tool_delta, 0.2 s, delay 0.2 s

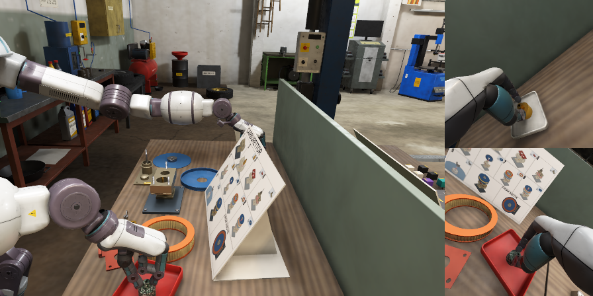R -149 527 512, 0 100 0, 98 0 19, 3, tips 21 41 153, 24 73 155, 9 55 79. L 161 526 1221, 18 98 -1, -97 18 14, 9, tips 22 -38 153, 23 -80 155, 9 -54 93. Base. Camera 578, 1 38 93, 100 -3 0

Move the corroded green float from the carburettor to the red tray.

R499501485500500500512t500492500i499509500m500498506 L500500499500500500491t500493500i501506500m499500500 B500500500
